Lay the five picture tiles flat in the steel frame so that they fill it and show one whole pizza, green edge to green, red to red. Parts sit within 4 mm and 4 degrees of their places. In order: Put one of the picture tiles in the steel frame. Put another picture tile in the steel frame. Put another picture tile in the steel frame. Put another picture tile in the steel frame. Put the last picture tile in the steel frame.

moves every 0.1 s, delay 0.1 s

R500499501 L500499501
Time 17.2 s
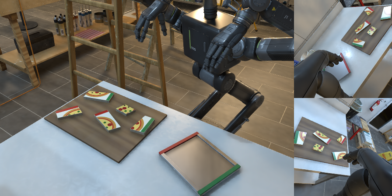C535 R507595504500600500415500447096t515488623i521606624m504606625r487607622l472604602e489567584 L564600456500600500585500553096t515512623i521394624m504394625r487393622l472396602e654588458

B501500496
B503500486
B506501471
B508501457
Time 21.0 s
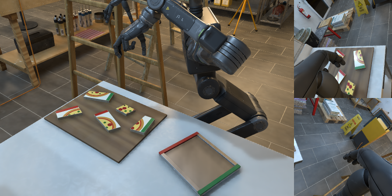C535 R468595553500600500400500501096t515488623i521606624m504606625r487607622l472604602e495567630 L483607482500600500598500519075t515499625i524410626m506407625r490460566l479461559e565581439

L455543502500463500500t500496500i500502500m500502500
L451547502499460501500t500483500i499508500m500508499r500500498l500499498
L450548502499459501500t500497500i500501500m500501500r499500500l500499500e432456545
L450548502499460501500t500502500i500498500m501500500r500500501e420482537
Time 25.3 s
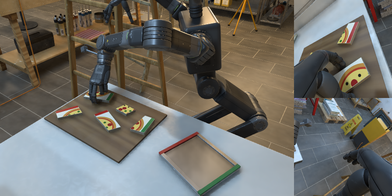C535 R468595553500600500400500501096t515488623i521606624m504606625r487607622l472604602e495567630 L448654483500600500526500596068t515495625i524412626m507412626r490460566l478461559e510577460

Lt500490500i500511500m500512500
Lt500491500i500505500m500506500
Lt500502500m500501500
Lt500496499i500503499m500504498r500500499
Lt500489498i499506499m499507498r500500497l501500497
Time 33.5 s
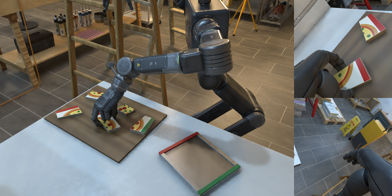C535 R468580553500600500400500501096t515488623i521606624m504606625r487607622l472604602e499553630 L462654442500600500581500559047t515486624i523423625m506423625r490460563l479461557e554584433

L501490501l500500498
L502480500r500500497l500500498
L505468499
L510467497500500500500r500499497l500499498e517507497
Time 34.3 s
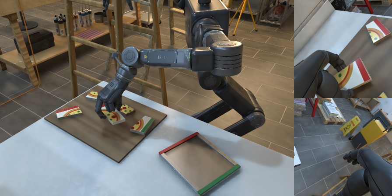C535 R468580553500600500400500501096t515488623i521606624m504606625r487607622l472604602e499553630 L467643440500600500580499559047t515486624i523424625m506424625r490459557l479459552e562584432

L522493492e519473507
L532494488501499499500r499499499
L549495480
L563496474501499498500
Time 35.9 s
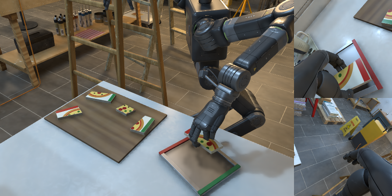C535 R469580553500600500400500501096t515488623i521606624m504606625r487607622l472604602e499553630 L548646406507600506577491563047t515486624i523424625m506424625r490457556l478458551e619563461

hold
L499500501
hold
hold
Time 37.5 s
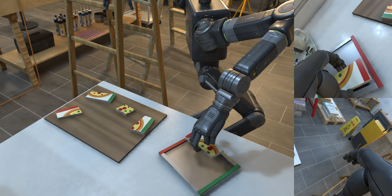C535 R468580553500600500400500501096t515488623i521606624m504606625r487607622l472604602e499553630 L548649406507600506577490563047t515486624i524424626m506424625r490457556l478458551e618563460

L500502500
L500503501
L499504502
L499504502
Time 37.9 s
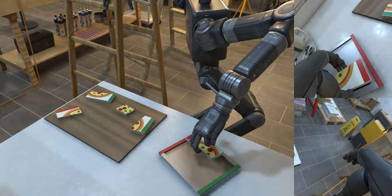C535 R468580553500600500400500501096t515488623i521606624m504606625r487607622l472604602e499553630 L548650406507600506577491563047t514486625i524424626m507424625r490457556l478458551e618564460

L499504501
L500504501t501482497i499508498
L499504501t501492499i500504499m500504499
L499503501t500501500i500499500m500499500
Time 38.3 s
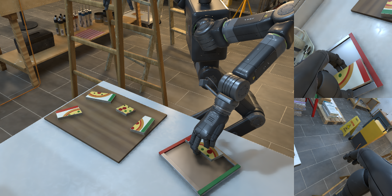C535 R468580553500600500400500501096t515488623i521606624m504606625r487607622l472604602e499553630 L548652406507600506577491563047t514486625i524424625m507424625r490457556l478458551e617564459

L499501501
Lt500501500i500498500m500498500
Lt500501500i500497500m500497500
Lt500503500i500496500m500496500
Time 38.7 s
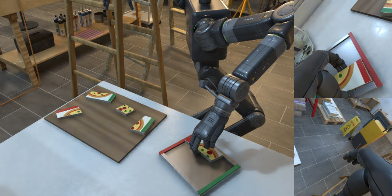C535 R468580554500600500400500501096t515488623i521606624m504606625r487607622l472604602e499553630 L548653406507600506577491563051t514489625i524423625m507422625r490457556l478458551e617564459

Lt500504500i500492500m500493500r500502503l500501501
Lt501502500m500493500r500502506l501502505
Lt501499500i499493500m500494500r500502506l501501504
L499498501i499495500r500500503l501501506
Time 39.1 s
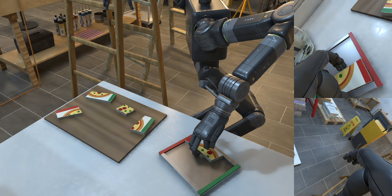C535 R468580553500600500400500501096t515488623i521606624m504606625r487607622l472604602e499553630 L548653406507600506577491563059t514492625i524418625m507417625r490459559l478460552e617564459

L499490501r500500502
L499483501i500498500m500500501r500500502l500501504e507503506
L499485501i500503500m500502500l500500502e513514505
Lm500503500r500500502e517527502
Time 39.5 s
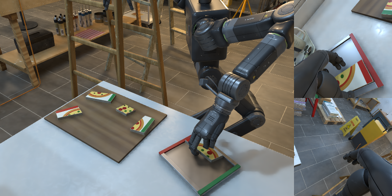C535 R468580553500600500400500501096t515488623i521606624m504606625r487607622l472604602e499553630 L548649406507600506577491563061t515490625i523413625m507414625r490460564l478461559e620566460

Lr500500502e517535499
Le516538499
Le515541499
Le512542499
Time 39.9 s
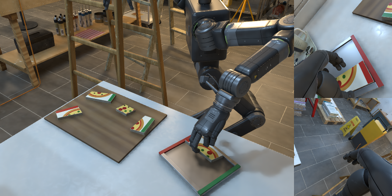C535 R468580553500600500400500501096t515488623i521606624m504606625r487607622l472604602e499553630 L548649406507600506577491563059t515490625i523416625m507417625r490460566l478461559e626580460

Le509542499
Le505543498
Le503543498
Le500544498
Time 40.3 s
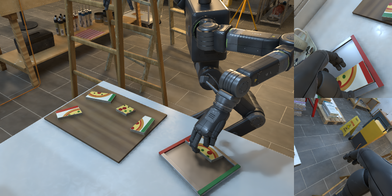C535 R468580553500600500400500501096t515488623i521606624m504606625r487607622l472604602e499553630 L548649406507600506577491563059t515490625i523416625m507417625r490460566l478461559e628592460

Le498544499
L499498501499501500500e494545499
Le492542499
Re501498499 Le488542498
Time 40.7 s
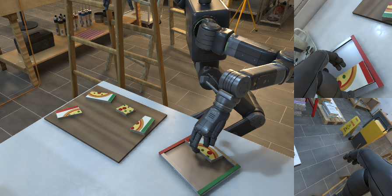C535 R468580553500600500400500501096t515488623i521606624m504606625r487607622l472604602e499553630 L548649406507600505577491563059t515490625i523416625m507417625r490460566l478461559e627613460

Lt500501500m500499500e485541498
L492492504500497499500t500503500i500498500m500497500e483529493
L483480507500493500500e484509487
L466476514499488500500t500502500e483485478
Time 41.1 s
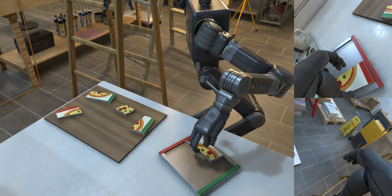C535 R468580553500600500400500501096t515488623i521606624m504606625r487607622l472604602e499552630 L547647406507600505576491564061t515492625i523415625m507415625r490460566l478461559e622624458

L450482520499485500500
L437491525499483500500
L433497527499482501500e454482462
L432498527499482501500e446483462
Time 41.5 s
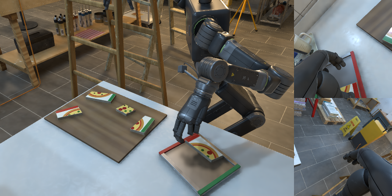C535 R468580553500600500400500501096t515488623i521606624m504606625r487607622l472604602e499552630 L528641413506600506562492578063t515493625i523414625m507414625r490460566l478461559e610615446

L433498527499482501500e437480464
L434498527499482501500e430475468
L433498527498482501500e423473474
L434499527498482501500
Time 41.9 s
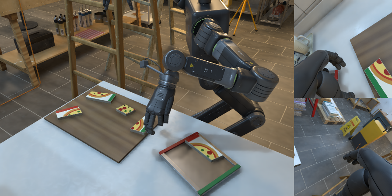C535 R468580553500600500400500501096t515488623i521606624m504606625r487607622l472604602e499552630 L502641423503600505542494590063t515493625i523414625m507414625r490460566l478461559e585607433

L433498527498482501500
L434499527499482501500
L434498527499482501500
L434498527498482501500e415475517
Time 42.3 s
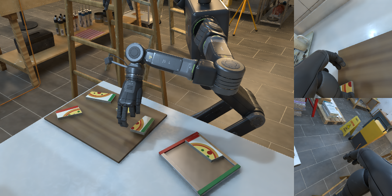C535 R468580553500600500400500501096t515488623i521606624m504606625r487607622l472604602e499552630 L477641433501600504520496598063t515493625i523414625m507414625r490460566l478461559e552596432

L435498527498482501500e420477526
L435498527498482501500
L434498528499482501500
L437499527498483500500
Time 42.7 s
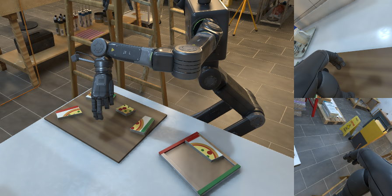C535 R468580553500600500400500501096t515488623i521606624m504606625r487607622l472604602e499552630 L455641441500600503499497600063t515493625i523414625m507414625r490460566l478461559e529590440

L440500525498484500500
L445502523498486501500
L453506520499487501500
L463510516499489501500
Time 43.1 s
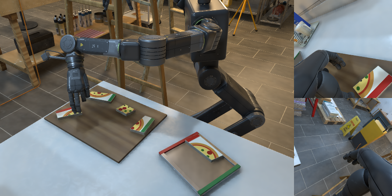C535 R468580553500600500400500501096t515488623i521606624m504606625r487607622l472604602e500552630 L431642450501600501477499597063t515493625i523414625m507414625r490460566l478461559e503590460

L479514509499492501500
L491515504499495501500
L499509500499497501500
hold
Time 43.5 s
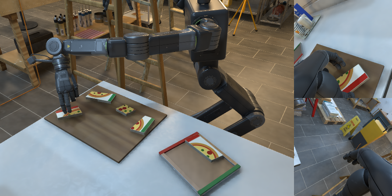C535 R468580554500600500400500501096t515488623i521606624m504606625r487607622l472604602e500552630 L421648455501600500466500594063t515493625i523414625m507414625r490460566l478461559e492595478

hold
hold
hold
hold
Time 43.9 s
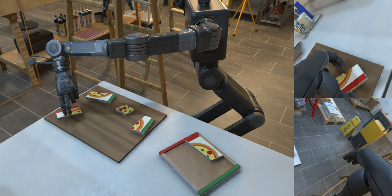C535 R468580553500600500400500501096t515488623i521606624m504606625r487607622l472604602e500552630 L421649455500600500465500594063t515493625i523414625m507414625r490460566l478461559e491595478

L502499500
L504498500
hold
hold
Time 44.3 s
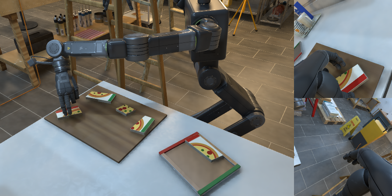C535 R468580553500600500400500501096t515488623i521606624m504606625r487607622l472604602e500552630 L421649454500600500465500594063t515493625i523414625m507414625r490460566l478461559e492595478

hold
hold
L502503502
L503508502
L503512501
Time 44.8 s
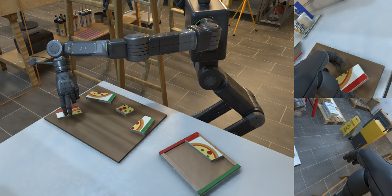C535 R468580553500600500400500501096t515488623i521606624m504606625r487607622l472604602e500552630 L421649455500600500465500594063t515493625i523414625m507414625r490460566l478461559e492595477

L502512500t500498500i500503500m500503500
L501509500t500492500i500509500m500508500
L501506501t500489500i500512500m500512500
Lt500489500i500505500m500505500
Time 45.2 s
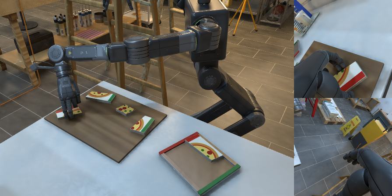C535 R468580553500600500400500501096t515488623i521606624m504606625r487607622l472604602e500552630 L422654454500600500465500594053t515488625i523420625m507419625r490460566l478461559e492598477

Lt500501500i500499500m500505500
Lt500496499i500503499m500502499
Lt501489498i500507499m499506498r500500497l501500498
Lt501482497i500509499m499508498
Lr500500497l501499497
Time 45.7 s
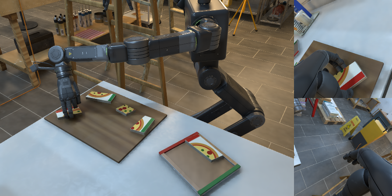C535 R468580553500600500400500501096t515488623i521606624m504606625r487607622l472604602e500552630 L422655454500600500465500594047t515485624i524423625m506423625r490460564l479461558e492598477

Lt501483497i499509499m500509498r500500497
L501496501l501500498
L501490501r500500497l500500498e498492503
L503480501
L506468499500499500500r500499497l500500498
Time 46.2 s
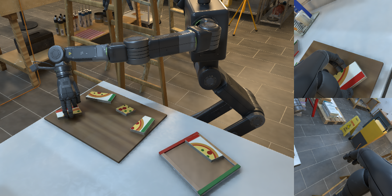C535 R468580553501600500400501501096t515488623i521606624m504606625r487607622l472604602e500552630 L422653454500600500465500594046t515485624i524423625m506423625r490460560l479460555e492596477

L518466493
L534473484501498500500r500499498l500499498
L550483475502498501500
L561491470502497501500
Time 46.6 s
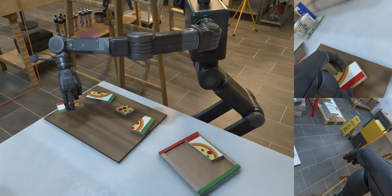C535 R468580554501600500400501501096t515488623i521606624m504606625r487607622l472604602e500552630 L429643451500600500463500593046t515485624i524423625m506423625r490459558l478459553e501590463

L566494468r500499499l500499498e557497443
L567497469502498500500e559500451
L567498469502497500500
L567499469502497500500r500499499
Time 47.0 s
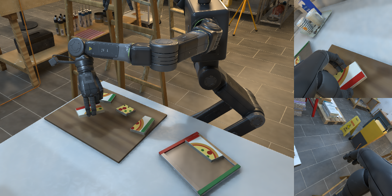C535 R468580553500600500400500501096t515488623i521606624m504606625r487607622l472604602e500552630 L450641440498600502461497592046t515485624i524423625m506423625r490458557l478458551e518589447

L567499468502497500500
L567499468
L564498469502498500500
L556498474501498500500
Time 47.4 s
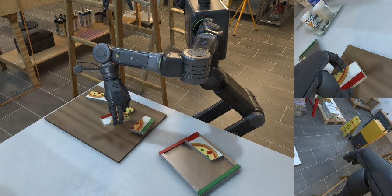C535 R468580553501600500400501501096t515488623i521606624m504606625r487607622l472604602e499552630 L475641428497600504458495591046t515485624i524423625m506423625r490457556l478458550e543594434

L548499478501498500500
L547500479501498500500
L554499475501498500500
Re500500498 L561499470501497500500e560509504
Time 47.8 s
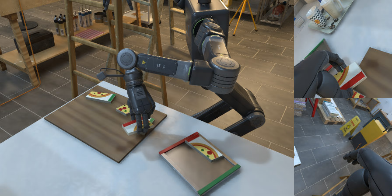C535 R468580553500600500400500501096t515488623i521606624m504606625r487607622l472604602e499552630 L495641419496600506456493590046t515485624i524423625m506423625r490457556l478458550e563599431

Re500500498 L565501469502497500500e564500508
L563503470e561489512
L554506475501498500500e553483514
L539510482
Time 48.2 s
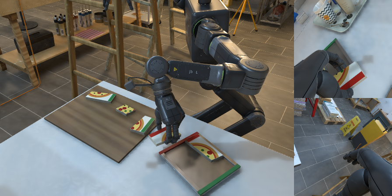C535 R468580553500600500400500501096t515488623i521606624m504606625r487607622l472604602e499552630 L518642407496600508453491588046t515485624i524423625m506423625r490457556l478458550e586600433

L522515490500498500500
L509515496
L502509499
L500502500500500500500
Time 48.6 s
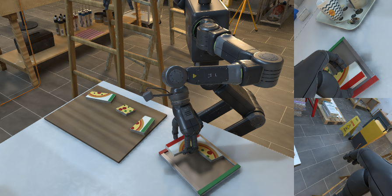C535 R468580553500600500400500501096t515488623i521606624m504606625r487607622l472604602e499553630 L529648402495600508452491587046t515485624i524423625m506423625r490457556l478458550e596596436

hold
hold
Lt500483497i499509499
hold
L499499502
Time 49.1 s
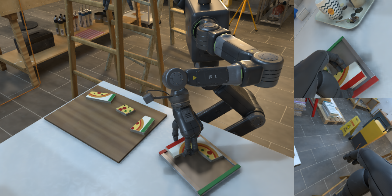C535 R468580553500600500400500501096t515488623i521606624m504606625r487607622l472604602e499553630 L529648401495600508452490587046t515485624i523423625m506423625r490457556l478458550e596597436

L498499502
hold
hold
hold
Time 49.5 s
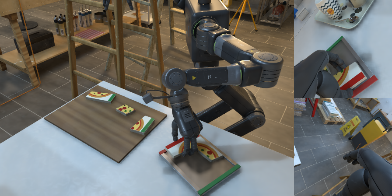C535 R468580553500600500400500501096t515488623i521606624m504606625r487607622l472604602e499553630 L529648402495600508452490587046t514485624i523424625m506423625r490457556l478458550e596597436

L500499501
L500500500499499501500
L500502500
L501502500499499501500
L501502501499499500500
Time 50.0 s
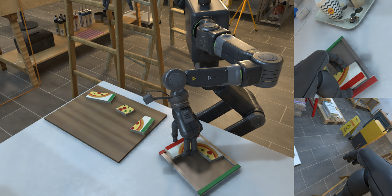C535 R468580553500600500400500501096t515488623i521606624m504606625r487607622l472604602e499553630 L529649401494600508451491587046t514485624i523424625m506423625r490457556l478458550e596597436

L501502501
L500502501
L499503501
L499503501
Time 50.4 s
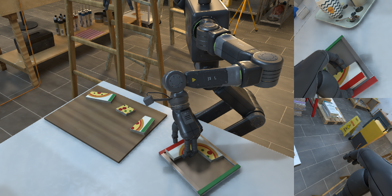C535 R468580553500600500400500501096t515488623i521606624m504606625r487607622l472604602e499553630 L529651401494600507450491586046t514485624i523424625m506423625r490457556l478458550e596596436

L500503501
L500503501t501490499i500506499m500505499
L500503501t500498500i500501500m500501500
Lt500501500i500499500m500499500
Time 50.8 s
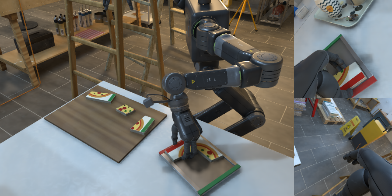C535 R468580553500600500400500501096t515488623i521606624m504606625r487607622l472604602e499553630 L529653401494600507450491586047t514485624i524423625m506423625r490457556l478458550e596596436

Lt500501500i500498500m500498500
Lt500501500i500498500m500498500
Lt500502500i500497500m500497500
L500499501t500503500i500497500m500497500
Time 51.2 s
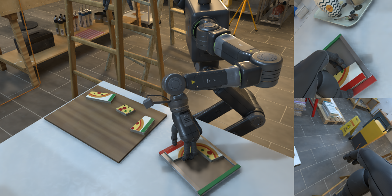C535 R468580553500600500400500501096t515488623i521606624m504606625r487607622l472604602e499553630 L529653401494600507450491586051t514487624i524421625m506421625r490457556l478458550e596596436

Lt500502500i500497500r500501502l500501502
Li500498500m500498500r500501504l500501503
L500498501t501500500r500503505l501502506
L500491501r500503504
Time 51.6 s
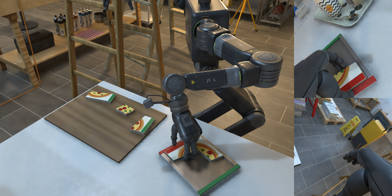C535 R468580553500600500400500501096t515488623i521606624m504606625r487607622l472604602e499553630 L529653401494600507450491586056t514489624i524418625m507418625r490459560l478460554e596596436

L500482502t501501500i500498500m500499500r500502503l501501504
L494473508500503500500t500504500i500496500m500496500r500500502
L485470517499507500500i500496500r500500502l500500502
L470475531499511499500r500500502l500500502e481494493
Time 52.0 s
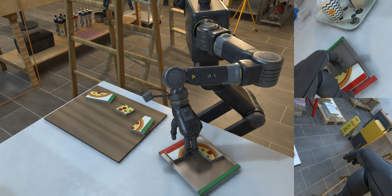C535 R468580553500600500400500501096t515488623i521606624m504606625r487607622l472604602e499553630 L527645404494600507453492588062t515492624i524414625m507414625r490461563l479461558e595596436

L457485543499513499500r500500502
L449494552499514499500
L448498554499515499500r500499501
L449498554499515499500r500499501
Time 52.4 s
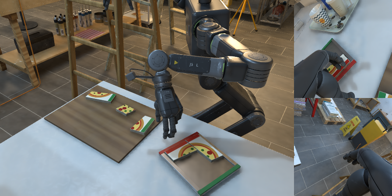C535 R468580553500600500400500501096t515488623i521606624m504606625r487607622l472604602e499552630 L512641419497600506467493594064t515493624i524414625m507414625r490461565l479461559e586595433

L449498554499515499500
L450499553499514500500
L450500552499514500500
Re500500497 L450499553498514500500e438501507
